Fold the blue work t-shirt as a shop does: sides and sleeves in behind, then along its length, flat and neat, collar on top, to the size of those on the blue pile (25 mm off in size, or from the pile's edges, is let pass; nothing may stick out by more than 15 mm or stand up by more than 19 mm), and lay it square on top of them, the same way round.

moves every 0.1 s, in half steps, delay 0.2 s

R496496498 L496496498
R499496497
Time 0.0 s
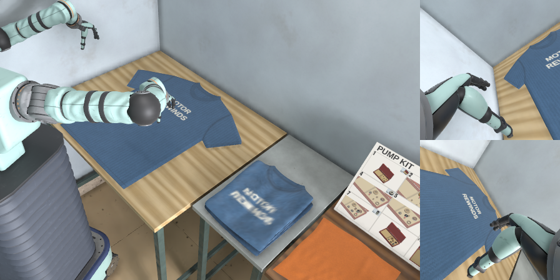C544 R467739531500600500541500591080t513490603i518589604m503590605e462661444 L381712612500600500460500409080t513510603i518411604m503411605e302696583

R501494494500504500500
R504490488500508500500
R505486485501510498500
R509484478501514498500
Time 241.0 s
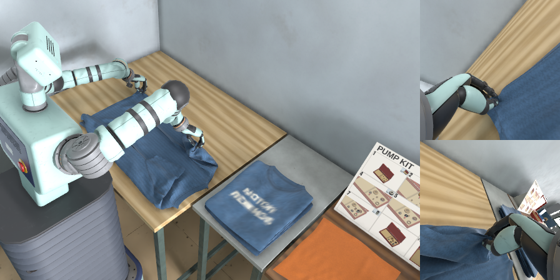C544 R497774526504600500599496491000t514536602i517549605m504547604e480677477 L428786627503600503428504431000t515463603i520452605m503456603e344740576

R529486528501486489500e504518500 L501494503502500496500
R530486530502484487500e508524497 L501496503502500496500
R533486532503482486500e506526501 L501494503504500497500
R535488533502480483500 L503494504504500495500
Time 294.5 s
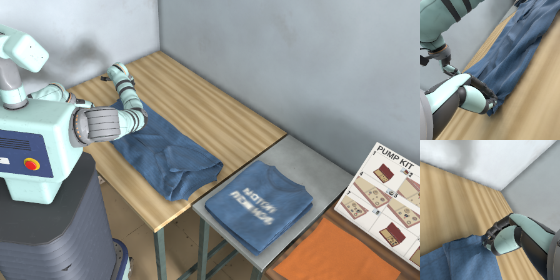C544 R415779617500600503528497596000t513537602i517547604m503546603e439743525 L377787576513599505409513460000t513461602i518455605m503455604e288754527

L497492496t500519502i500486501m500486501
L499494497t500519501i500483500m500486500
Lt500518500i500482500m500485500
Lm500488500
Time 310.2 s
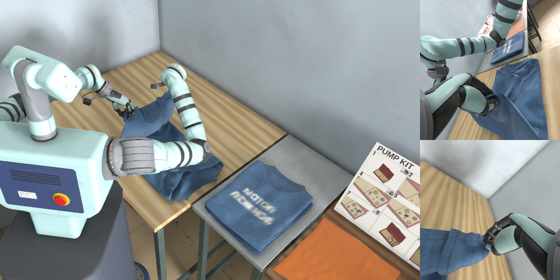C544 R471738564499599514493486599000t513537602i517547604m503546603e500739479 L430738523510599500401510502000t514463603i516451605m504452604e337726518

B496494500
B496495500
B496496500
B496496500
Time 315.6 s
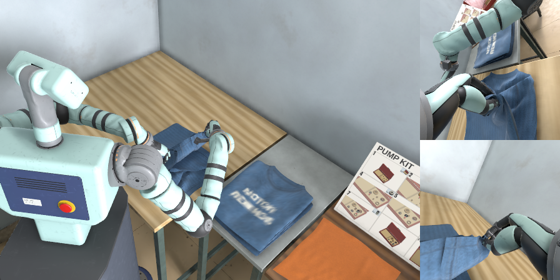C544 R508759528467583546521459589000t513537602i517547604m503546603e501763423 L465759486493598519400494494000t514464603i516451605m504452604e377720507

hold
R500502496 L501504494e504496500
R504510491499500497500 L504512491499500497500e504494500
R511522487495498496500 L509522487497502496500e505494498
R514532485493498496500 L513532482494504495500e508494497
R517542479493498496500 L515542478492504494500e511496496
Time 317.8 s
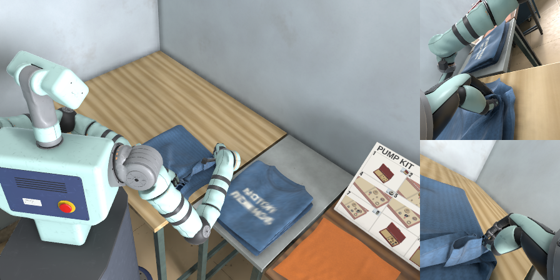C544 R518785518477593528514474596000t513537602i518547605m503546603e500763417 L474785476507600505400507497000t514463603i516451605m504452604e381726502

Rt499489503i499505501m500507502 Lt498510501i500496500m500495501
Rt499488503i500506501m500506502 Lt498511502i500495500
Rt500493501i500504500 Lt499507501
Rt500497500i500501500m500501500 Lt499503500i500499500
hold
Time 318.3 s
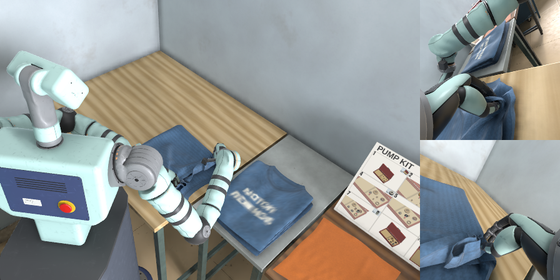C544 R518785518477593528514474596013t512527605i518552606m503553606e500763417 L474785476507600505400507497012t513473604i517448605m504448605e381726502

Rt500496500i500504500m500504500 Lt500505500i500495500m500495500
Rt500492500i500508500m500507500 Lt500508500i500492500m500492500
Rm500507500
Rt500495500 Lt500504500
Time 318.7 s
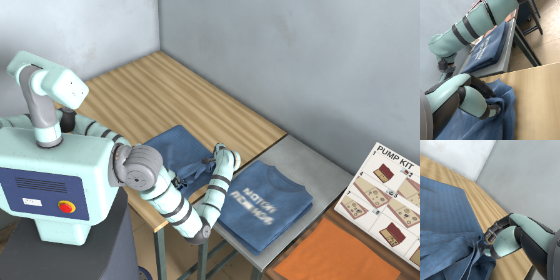C544 R518785518477593528514474596020t513523605i518556605m503556606e500763417 L474785476507600505400507497022t512478604i518444605m504444605e381726502

hold
hold
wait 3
R499492497t500498500i500502500m500502500 L497490496t500502500i500498500m500498500
R503484495 L498484495498500499500
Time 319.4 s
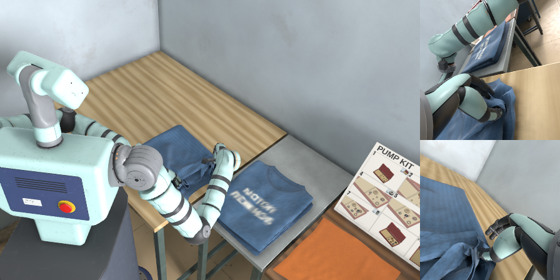C544 R518785518477593528514474596030t512518605i518561605m503561606e500763417 L474785476507600505400507497030t512482604i518439605m504439605e381726502

R506476492498500499500 L499474493495500496500
R506468492495500496500 L499464493494500495500
R506458492494502495500 L497456496495500496500
R504452495492504494500 L496450500497498496500e501458516
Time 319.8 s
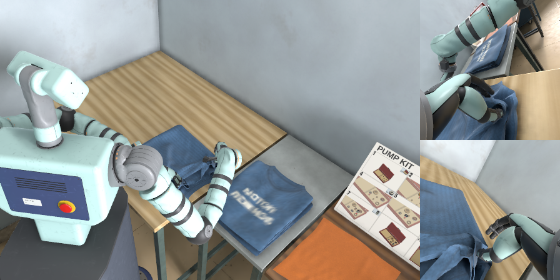C544 R519781517479594527514476596033t512517604i518563606m503563606e503761416 L474780475509600502400509497033t512483604i518438605m504438605e380725503

R503448499489506490500 L489446504e503440521
R503444499487506489500 L483446507500498500500e494448522
R500444500487506489500 L478448514
R499446502487506489500 L474450516500498500500
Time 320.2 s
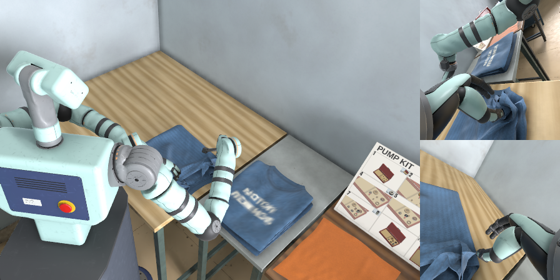C544 R521771516485597521516481597033t512516604i518563606m503563606e508758417 L473770475511599501401511496033t512484604i518437605m504437605e380717506

R498452504488504492500 L473458518
R500460504490504493500e526476524 L475466519499498502500
R499472502494504495500 L480476514
R500480500 L488484507
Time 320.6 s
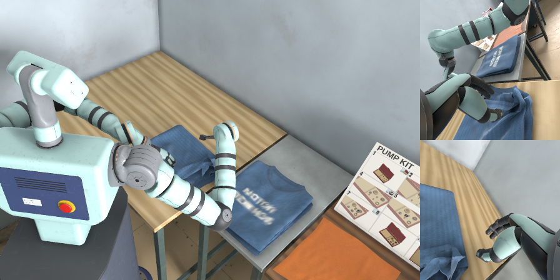C544 R521760517493599512520490598033t512516604i518563606m503563606e518749422 L467760480510599501401510494033t512484604i518437605m504437605e373708512

R498488499498500499500 L495490502
L496496500
hold
R498496499
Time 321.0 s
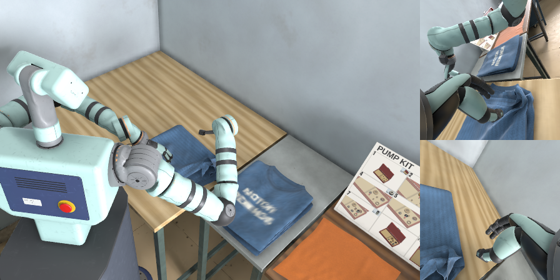C544 R521758517494599510520492598033t512516604i518563606m503563606e519747424 L466758482510599500401510494033t512484604i518437605m504437605e372706513

hold
hold
L502498501498496499500t501506500i500495500m500494500
L505502504498494499500t501512500i500489500m500489500
L506506510496490498500t500516500i500485500m500485500
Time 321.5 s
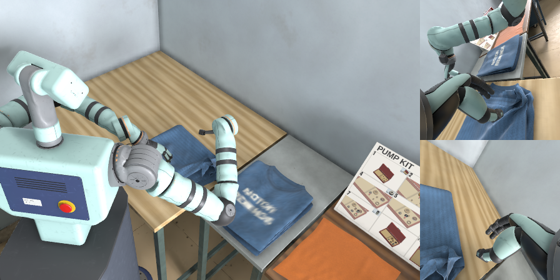C544 R521758517494599510520491598033t512516604i518563606m503563606e519747424 L466758482510599500401510492035t512484604i518437605m504437605e372707513

L509510513494486499500t500512500
L514516518491480500500
L516522521489476499500
L517528524488474496500
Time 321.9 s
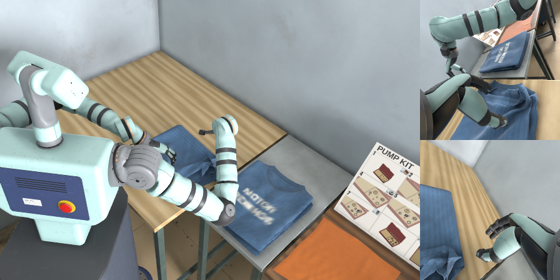C544 R521758517494599510520492598033t512516604i518563606m503563606e519747424 L468761485510599496402510481064t513499604i518422605m504422605e373710512

L517534524488472496500
L518536522487472498500
L516538521488472496500
L514542518489472495500
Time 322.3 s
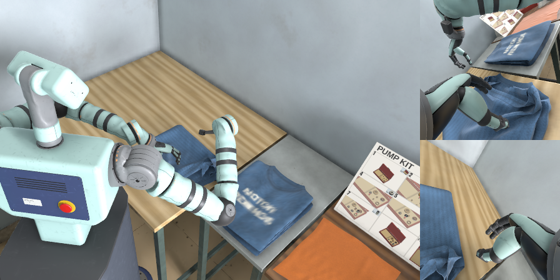C544 R521758517494599510520492598033t512516604i518563606m503563606e519747424 L472768490513599490407508463066t513500604i518422605m504422605e374716510

L513542515491474496500e513524482
L509538513493478496500e517506488
L506530510495482497500e512510488
L504520506496488498500
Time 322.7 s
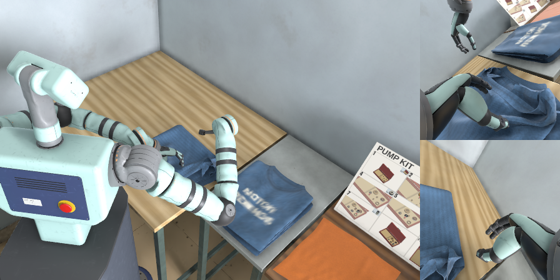C544 R521758517494599510520491598033t512516604i518563606m503563606e519747424 L476778494518597484417506444066t513500604i518422605m504422605e377723506

L501512503498492499500
hold
L498498499501500498500
hold
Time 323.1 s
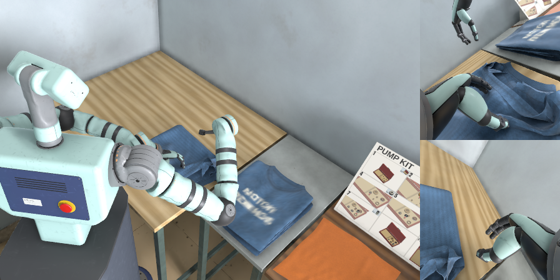C544 R521758517494599510520492598033t512516604i518563606m503563606e519747424 L477783496520597483422505437066t513500604i518422605m504422605e378726504

hold
hold
L496500498
L496504498
L499508497498500499500
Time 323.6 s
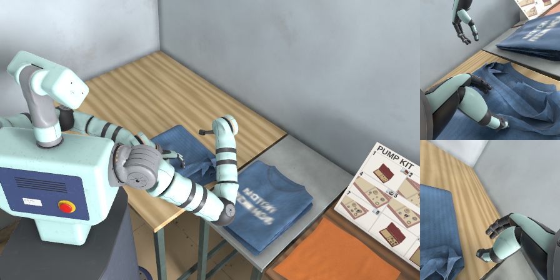C544 R521758517494599510520491598033t512516604i518563606m503563606e519747424 L477783496521596483422506438066t513500604i518422605m504422605e378726503

L501512494496500498500
L501512489496500498500
L503508486496500498500
L507502477495500496500
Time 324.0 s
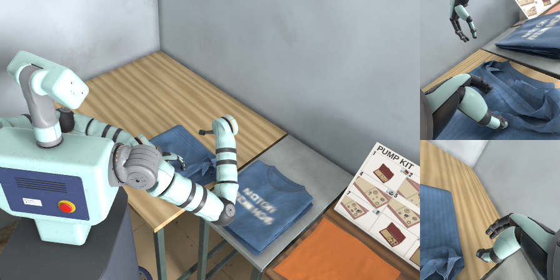C544 R521758517494599510520492598033t512516604i518563606m503563606e519747424 L478786495521596481422505437066t513500604i518422605m504422605e378728502

L511500468495500496500
L516500463495502496500
L516500459494502495500
L516498454494500495500
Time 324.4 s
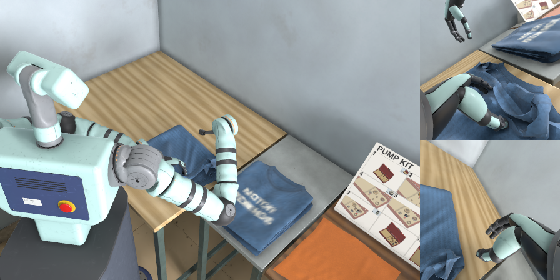C544 R521758517494599510520492598033t512516604i518563606m503563606e519747424 L481787489524595478422505438066t513500604i518422605m504422605e380731499

L516498454495500496500e519508480
L516500454494500495500
L517498452494500495500
L516498454494500495500
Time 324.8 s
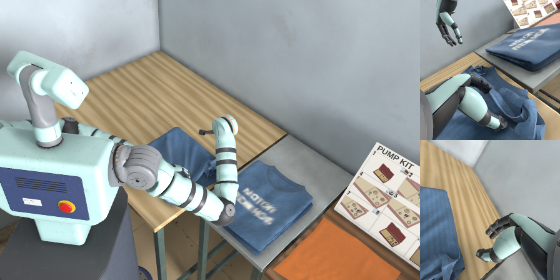C544 R521758517494599510520492598033t512516604i518563606m503563606e519747424 L484787480527593474422505438065t512500604i518422605m504422605e383733496

L515496456494500495500
L511488463492502494500t501500500
L508478475493506492500
L502472487497508496500
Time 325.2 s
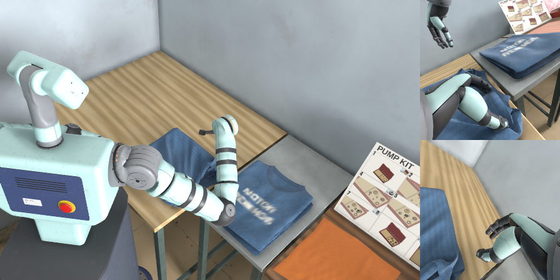C544 R521758517494599510520491598033t512516604i518563606m503563606e519747424 L489786469531590468422505438065t512500604i518422605m504422605e386737491

L497466496502510501500
L495464502504512502500e506462523
L494464504502512501500e508448529
L493464505502512501500e506444528
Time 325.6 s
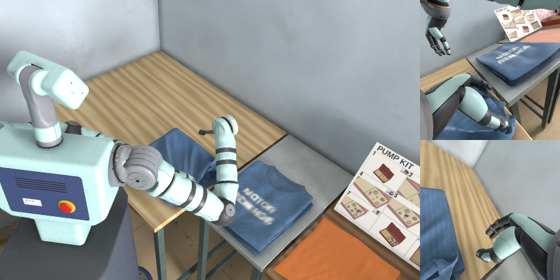C544 R521758517494599510520491598033t512516604i518563606m503563606e519747424 L489780468529589466417505444065t513500604i518422605m504422605e387732494

L489466508502510501500e502454523
L489468508502506501500e498470517
L490474506502506501500
L491482505
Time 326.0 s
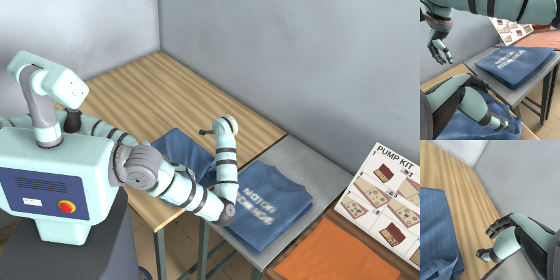C544 R521758517494599510520491598033t512516604i518563606m503563606e519747424 L488774470526590465414506450065t513500604i518422605m504422605e387723499

L495488502
hold
hold
L496496498
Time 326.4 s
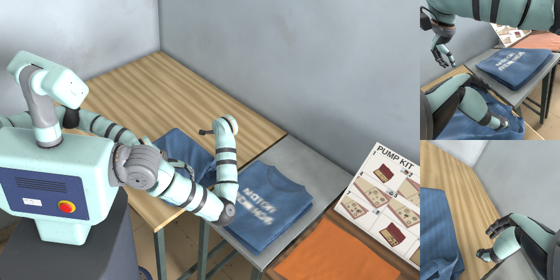C544 R521758517494599510520491598033t512516604i518563606m503563606e519747424 L487771471525590465413505452065t513500604i518422605m504422605e386720501

hold
Lt500496500i500503500m500503500
L492494503502502501500t500494500i500505500m500505500
L485490508504504502500i500505500m500505500
L472486515506504501500t500495500i500505500m500505500
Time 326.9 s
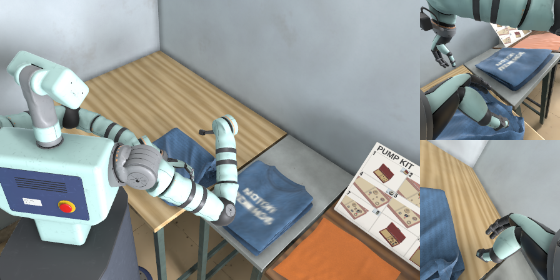C544 R521758517494599510520491598033t512516604i518563606m503563606e519747424 L486770471524591465412505452060t513497604i518424605m504424605e386720501

L462482523508506502500t500496500i500502500m500501500
L448476533512510504500t500489500i500506500m500503500
L439470539513512504500t500497500i500502500m500501500
L431466544515512505500t499501500i500501500m500502500
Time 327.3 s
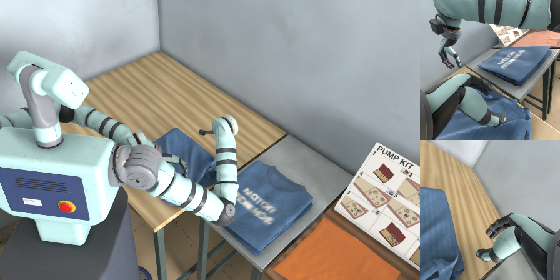C544 R521758517494599510520491598033t512516604i518563606m503563606e519747424 L478767477521593471410507457050t513491604i518429605m504428605e379715507

L427464549518512504500
L422464551518514504500i500499500e437438533
L419462551519516507500
L421462552519514507500t500501500
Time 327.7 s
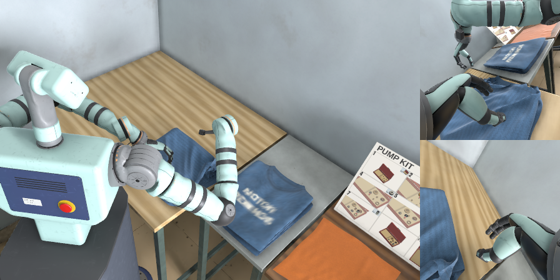C544 R521758517494599510520491598033t512516604i518563606m503563606e519747424 L462760488517597481406510467049t512491604i518430605m504429605e365704516

L423464551517514506500
L429466545515514505500
L436470540515512505500
L445474535513508506500
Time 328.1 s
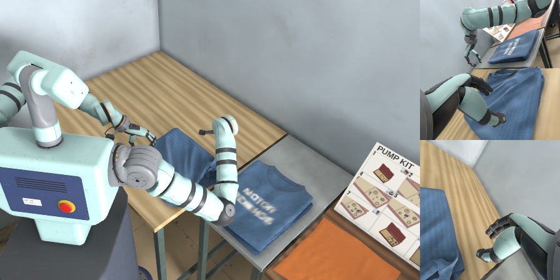C544 R521758517494599510520491598033t512516604i518563606m503563606e519747424 L445752500512599493403510479050t512492604i518430605m504429605e349692519

L457478528509506504500
L471486519507506504500
L481490511504504502500
L489494504
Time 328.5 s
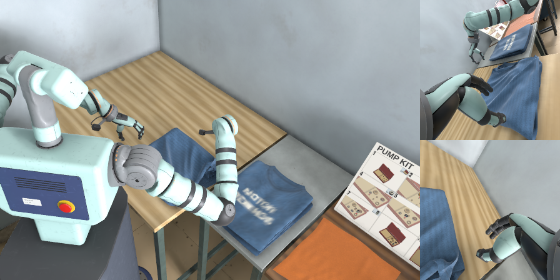C544 R521758517494599510520491598033t512516604i518563606m503563606e519747424 L436748507509600501402509485050t512492604i518430605m504429605e340685519

hold
hold
hold
R493496496501498498500t500506500i500494500m500494500 L506500501t500494500i500506500m500505500
R487498494499496497500 L515504505501502498500t500489500i500511500m500511500
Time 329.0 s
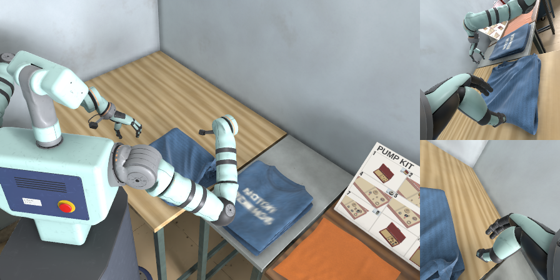C544 R521758517494599510520492598033t512516604i518563606m503563606e519747424 L434748507508600501401509485050t512492604i518430605m504429605e339684519

R478502491496492498500i500494500m500494500 L527512509t500488500i500512500m500512500
R470504489496490498500t500505500i500494500m500494500 L539520512501502498500t500489500i500512500m500512500
R465510485495486496500t500504500 L549528518502504496500t500490500i500505500m500505500
R459516484494484495500t500502499i500498499m500498499 L555536520502504496500t500497500i500506500m500505500
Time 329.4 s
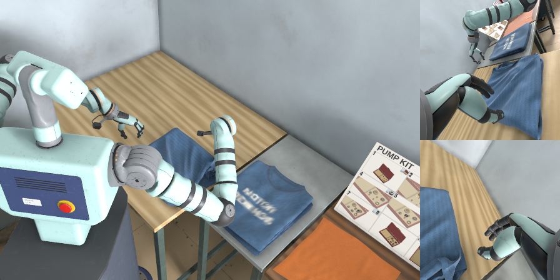C544 R518759516495600508516493598022t512522604i518557606m503557606e519747423 L440751509509600501401509486029t512482605i518440605m504440605e345687519

R456520485493482496500t501509498i500493498m500496499 L556544518502504496500t500496500i500503500m500504500
R456526485493480496500t500501500i500498500m500499500e488512496 L552552517503506495500t500499499i500503499m500501499
R461530485495480496500t501507498i500495499m500497499e484518497 L545558513503506495500t501491498i500506498m500503499
R464532487495484496500t501511496i499493497m500496498 L536560509503506495500t500499500i500502500m500501500
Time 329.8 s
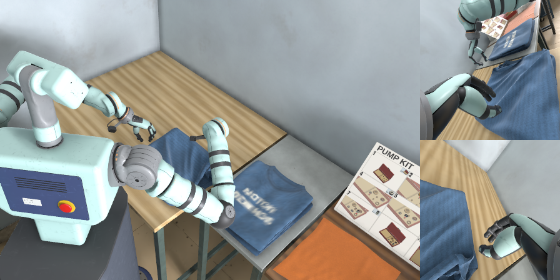C544 R509764513498600503503497600011t513528603i518551604m503552605e518749421 L452760514511599501401511490017t512476605i518447606m504446605e356696518

R470538489496490498500t500498501i500502500m500501500 L526560506t501493498i500505499m500503500
R473540491500494500500 L518558504t501488496i500507498m500504499
R478538494500496500500 L513554502t500502501i500497501m500500501
R485534495500496500500i500503501 L507546499501500498500m500498501
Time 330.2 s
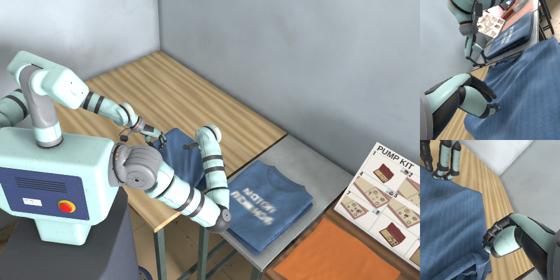C544 R503771511500600500493500600001t514534602i517546603m503549604e515752419 L459772516513599501401513494010t513472604i518450605m504448605e362704517

R491524496 L503532499
R493512496 L501518498
R496504498 L498506499
hold
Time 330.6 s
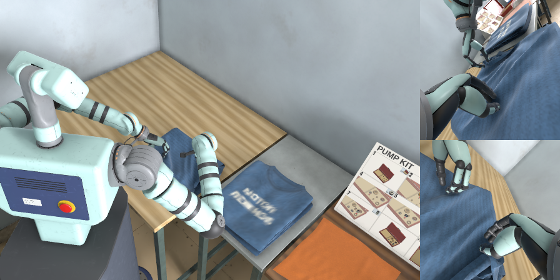C544 R500779510500600500490500600013t513527605i517552605m503552605e511755417 L462783516514599501401514494012t513472604i518448606m504448605e366712514

hold
hold
L499500497
L499504497
L497508496e508500497
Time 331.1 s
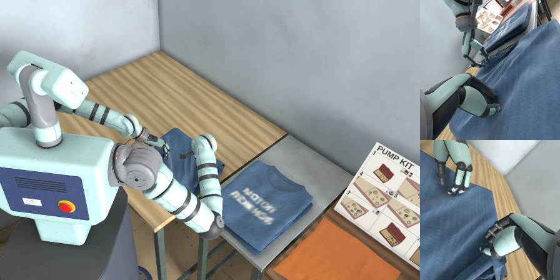C544 R500780510500600500490500600013t513527605i517552605m503552605e510756417 L462784517514599501401514494014t513474605i518448606m504447606e366713514

L496508498e506500496
L498506499
L499506497
L497506496
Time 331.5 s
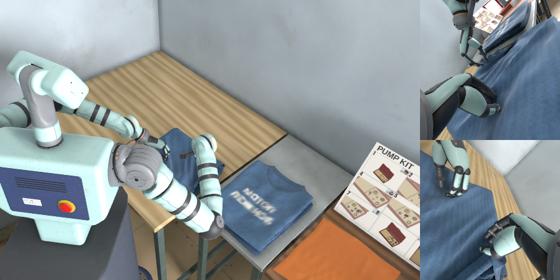C544 R500780510500600500490500600013t513527605i517552605m503552605e510756417 L462786517514599501401514494014t513474605i518447606m504447606e367714513

L496506498
L498506499
L498506499
L496506498t499501500
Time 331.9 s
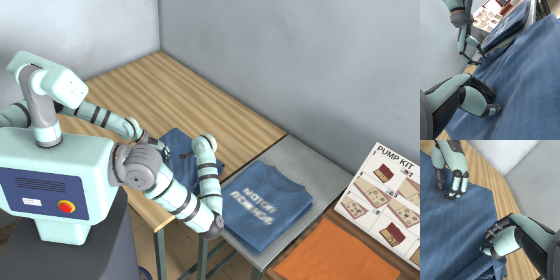C544 R500780510500600500490500600013t513527605i517552605m503552605e510756417 L462788517514599501401514494014t513474605i518447606m504447606e367715513

L498496499
L499496497
hold
Li500500499
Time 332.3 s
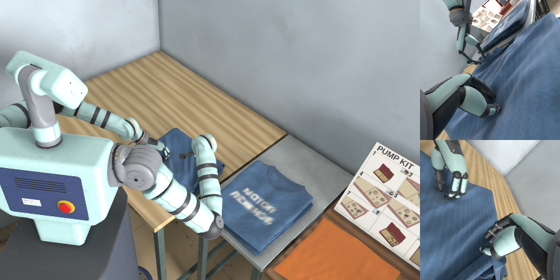C544 R500780510500600500490500600013t513527605i517552605m503552605e510756417 L462789517514599501401514494013t513473604i518447606m504447606e368715513

hold
hold
R498500499
R498504499
R499510497 Li500500501
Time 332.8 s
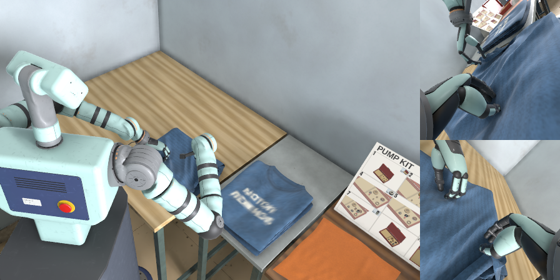C544 R500780510500600500490500600013t513527605i517552605m503552605e510756417 L462789516514599501401514494014t513474604i518448605m504447605e368715513

R499514497 Lt499501500
R501516498
R504518497
R508512497
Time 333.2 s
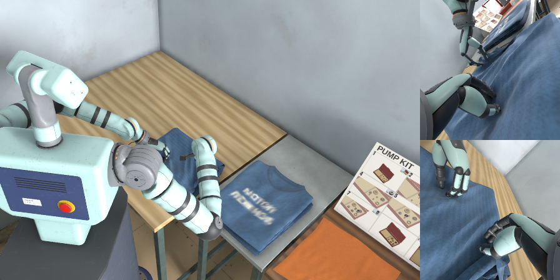C544 R500783510500600500490500600013t513527605i517552605m503552605e509757416 L462789516514599501401514494014t513474604i517448606m504447605e368715513

R515506496
R530502499 Lt500502500
R542500501
R549500500
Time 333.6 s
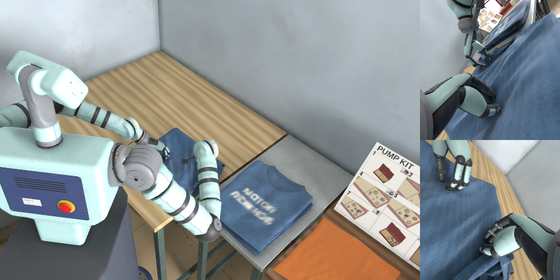C544 R503787509500600500490500600013t513527605i517552605m503552605e509756415 L462789516514599501401514494014t512474604i517448606m504447605e368715513

R551500501500502500500e509492504
R551500501e508494506
R549500500500502500500e510492507 Lt500501501i501499500
R551500501500504500500 Li501499499
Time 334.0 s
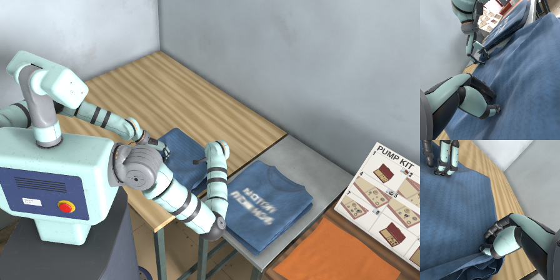C544 R514787510500600500491500600013t513527605i517552605m503552605e512754415 L462789516514599501401514494014t513474604i517448606m504447605e368715513

R553498501501504498500
R552494503499506497500
R549486504501508498500t499499500
R530476506501510498500
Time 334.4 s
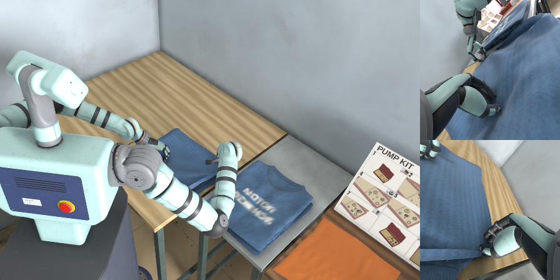C544 R526788510500600500493500600013t513527605i517552605m503552605e515751417 L462789516514599501401514494014t513474605i518447605m504447605e368715513

R511468505501510498500
R500462504503510499500 Li499500501
R496460503503510499500
R494458504502510501500e506494505
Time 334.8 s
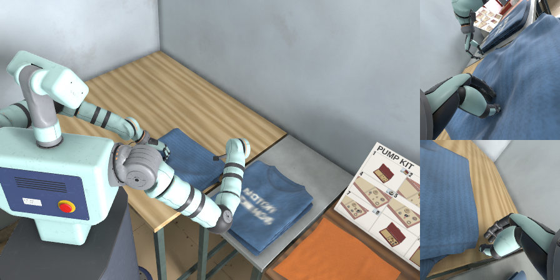C544 R532783512500600501501499600014t512526605i517553605m503552605e517749418 L462789516514599501401514494014t513474605i518447605m504447605e367715513

R490456506502510501500e507494508
R488458505503508499500e509490509
R487458505501506498500e510488507
R484460505500506500500
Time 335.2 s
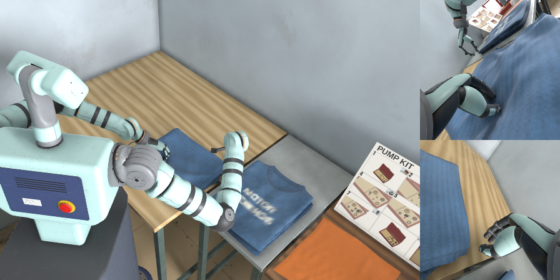C544 R531774513500600502508498600014t512526605i517553605m503552605e519747419 L462789516514599501401514494014t513474605i517448605m504447605e367715513

R484464505502506501500
R487468505502504501500
R487474505502504501500 Lt499501500
R490482502
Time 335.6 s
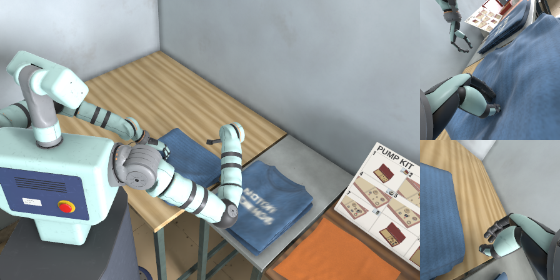C544 R528766515501600503513497599014t512526605i517553605m503552605e521744421 L462789516514599501401514494014t513474605i517447605m504447605e367715513

R493486501 Li501499500
hold
hold
hold
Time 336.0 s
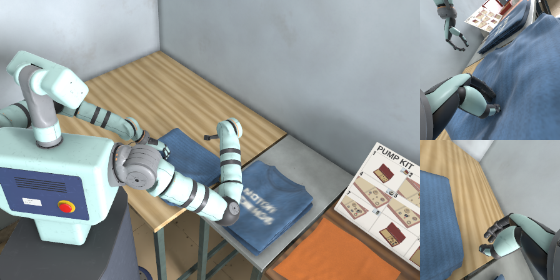C544 R527763516500600504514496599014t512526605i517553605m503552605e522743421 L462789516514599501401514494014t513474605i518447605m504447605e367715513

L496488498t500507500i500494500m500495500
L496474498t500511500i500490500m500492500
L496456498t500512499
L495440496498498499500t500505500i499496500
